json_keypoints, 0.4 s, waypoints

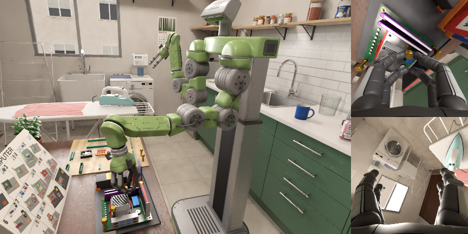R 223 -631 1237, 24 -75 -62, 74 56 -39, 126, tips 18 -74 147, 18 74 147, -18 74 147, -18 -74 147. L 539 298 840, -16 10 -98, -80 -60 7, 14, tips 18 14 146, 18 -16 146, -18 -8 144, -18 7 144. Base. Camera 578 986 1381, -28 -90 -34, -96 29 4
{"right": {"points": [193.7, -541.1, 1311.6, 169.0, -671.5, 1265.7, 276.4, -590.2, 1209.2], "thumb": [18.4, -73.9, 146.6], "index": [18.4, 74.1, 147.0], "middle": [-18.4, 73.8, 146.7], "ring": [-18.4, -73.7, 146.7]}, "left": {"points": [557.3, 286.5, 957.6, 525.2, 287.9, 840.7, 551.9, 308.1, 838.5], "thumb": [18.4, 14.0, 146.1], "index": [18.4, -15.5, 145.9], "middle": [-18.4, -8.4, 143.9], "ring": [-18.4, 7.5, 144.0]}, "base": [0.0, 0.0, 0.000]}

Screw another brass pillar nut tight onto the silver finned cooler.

{"right": {"points": [193.5, -541.4, 1311.4, 168.8, -671.8, 1265.6, 276.2, -590.5, 1209.1], "thumb": [18.4, -73.8, 146.7], "middle": [-18.4, 73.6, 146.7], "ring": [-18.4, -73.6, 146.7]}, "left": {"points": [555.0, 279.0, 958.3, 544.3, 302.9, 840.8, 563.4, 297.1, 839.6], "thumb": [18.5, 5.8, 142.8], "index": [18.4, -3.3, 141.4], "middle": [-18.4, -2.1, 141.3], "ring": [-18.4, 1.5, 141.4]}, "base": [0.2, 0.1, 0.000]}
